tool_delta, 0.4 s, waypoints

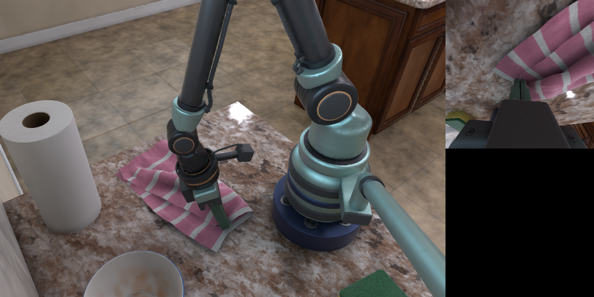R 8 583 437, 28 96 5, -17 0 99, 1. Camera 599, 1 67 74, 100 -1 0

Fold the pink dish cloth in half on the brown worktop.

R501501474500501499499
